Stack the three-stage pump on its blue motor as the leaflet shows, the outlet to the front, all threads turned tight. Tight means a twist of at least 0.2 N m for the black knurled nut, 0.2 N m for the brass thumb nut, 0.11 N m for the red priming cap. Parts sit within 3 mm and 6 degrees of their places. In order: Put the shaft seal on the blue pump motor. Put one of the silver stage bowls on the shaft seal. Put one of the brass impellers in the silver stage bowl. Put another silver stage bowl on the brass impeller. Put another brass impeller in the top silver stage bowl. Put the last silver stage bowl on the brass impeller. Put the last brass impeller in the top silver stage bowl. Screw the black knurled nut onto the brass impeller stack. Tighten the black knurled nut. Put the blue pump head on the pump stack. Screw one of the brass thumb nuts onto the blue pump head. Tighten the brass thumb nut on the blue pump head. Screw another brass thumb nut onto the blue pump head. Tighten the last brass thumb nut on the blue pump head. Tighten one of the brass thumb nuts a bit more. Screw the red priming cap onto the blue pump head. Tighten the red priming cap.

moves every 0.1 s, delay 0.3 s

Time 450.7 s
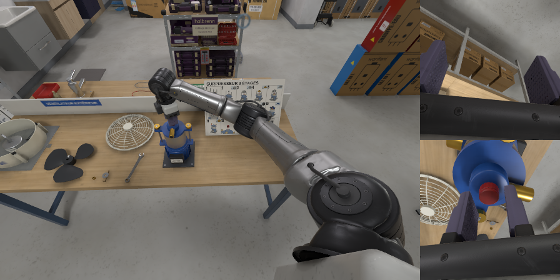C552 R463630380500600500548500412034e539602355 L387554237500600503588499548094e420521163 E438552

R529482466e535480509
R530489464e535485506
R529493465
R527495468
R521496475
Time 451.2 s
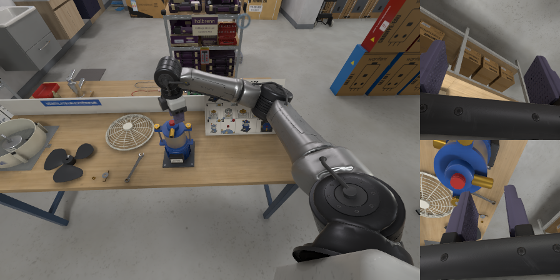C552 R475617365500600501548501412034e555590360 L387554237500600503588499548094e420521163 E438552

R514497483
R506498491
R502499497
hold
hold
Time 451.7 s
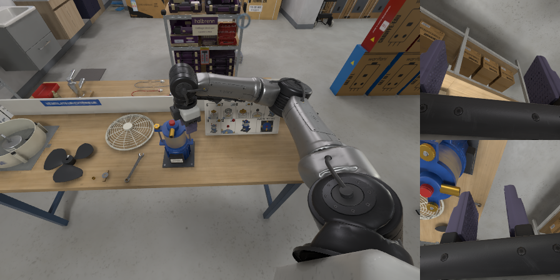C552 R485615354500600500548500412034e564587360 L387553237500600503588499548094e420521163 E438552

hold
hold
hold
hold
hold
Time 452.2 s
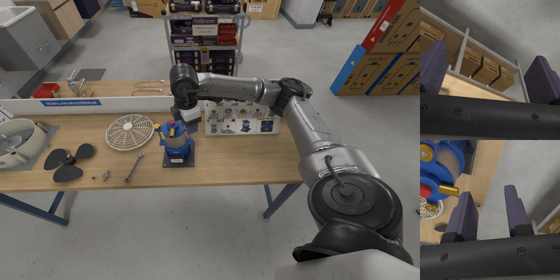C552 R485615354500600500548500412034e564587360 L387553237500600503588499548094e420521163 E438552

hold
hold
hold
hold
hold
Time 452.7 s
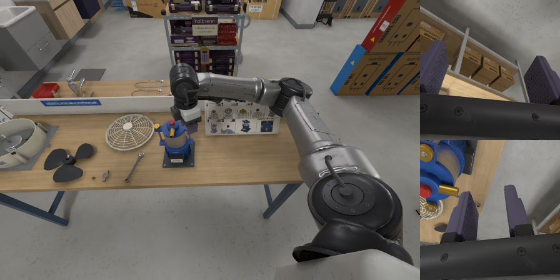C552 R485615354500600500548500412034e564587360 L387553237500600503588499548094e420521163 E438552

done
